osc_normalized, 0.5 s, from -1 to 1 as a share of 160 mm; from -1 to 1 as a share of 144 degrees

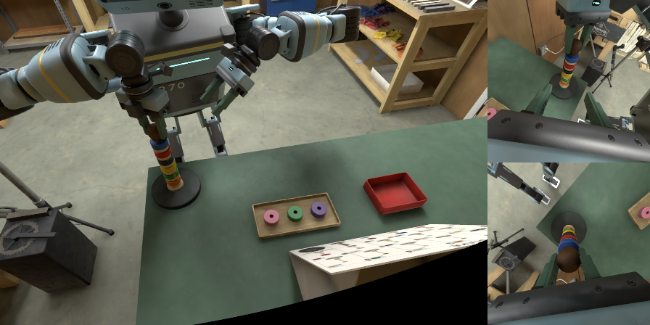R 421 -135 253, 0 0 -100, 68 73 0, 38. L 392 25 271, 13 -78 -61, -99 -17 0, 62. Camera 992 -92 709, -63 21 -75, 36 93 -3

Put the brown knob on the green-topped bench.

[0.003, 0.000, 0.008, 0.000, 0.001, 0.428, 0.48, -0.002, -0.001, 0.000, 0.000, 0.000, 0.000, -0.14]
